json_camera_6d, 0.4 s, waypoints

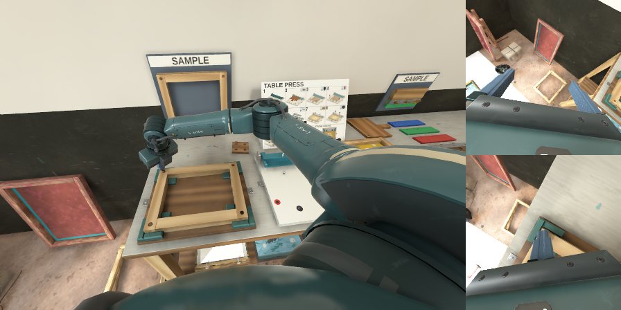R -268 42 614, -30 53 79, 64 -50 58, 0. L -514 201 48, -54 15 83, 75 -37 55, 110. Base. Head -37 41. Camera 503, 0 -75 -66
{"right": {"position": [-0.268, 0.042, 0.614], "rotation": [-0.705, -0.683, 0.191, 0.644, -0.503, 0.576], "gripper": 0.000}, "left": {"position": [-0.514, 0.201, 0.048], "rotation": [-0.386, -0.918, -0.091, 0.747, -0.369, 0.554], "gripper": 0.110}, "base": [0.000, 0.000, 0.000], "head": [-0.649, 0.719]}

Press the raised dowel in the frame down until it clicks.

{"right": {"position": [-0.266, 0.063, 0.634], "rotation": [-0.705, -0.683, 0.191, 0.644, -0.503, 0.576], "gripper": 0.000}, "left": {"position": [-0.514, 0.201, 0.048], "rotation": [-0.386, -0.918, -0.090, 0.747, -0.368, 0.554], "gripper": 0.110}, "base": [0.000, 0.000, 0.000], "head": [-0.648, 0.719]}
